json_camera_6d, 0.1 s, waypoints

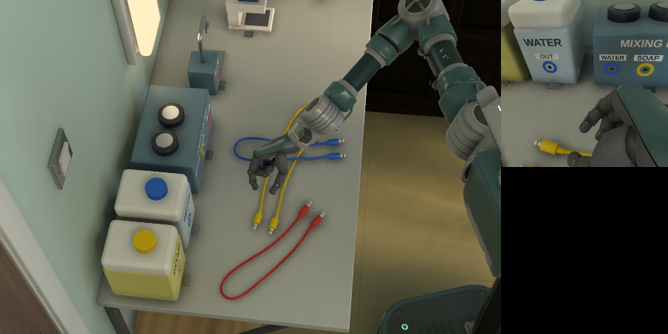R 32 46 1946, -15 93 33, -96 -22 19, 14, tips 15 26 124, 15 67 125, 6 44 74, -10 40 66, -21 39 60. Base. Camera 1736, -4 -53 -85
{"arm": {"position": [0.032, 0.046, 1.946], "rotation": [-0.247, 0.284, -0.927, -0.958, -0.219, 0.188], "gripper": 0.014, "thumb": [0.015, 0.026, 0.124], "index": [0.015, 0.067, 0.125], "middle": [0.006, 0.044, 0.074], "ring": [-0.010, 0.040, 0.066], "little": [-0.021, 0.039, 0.060]}, "base": [0.000, 0.000, 0.000]}

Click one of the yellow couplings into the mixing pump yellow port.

{"arm": {"position": [0.023, 0.075, 1.947], "rotation": [-0.246, 0.285, -0.926, -0.958, -0.217, 0.188], "gripper": 0.014, "thumb": [0.015, 0.026, 0.124], "index": [0.015, 0.068, 0.125], "middle": [0.007, 0.044, 0.074], "ring": [-0.010, 0.040, 0.066], "little": [-0.021, 0.039, 0.059]}, "base": [0.000, 0.000, 0.000]}
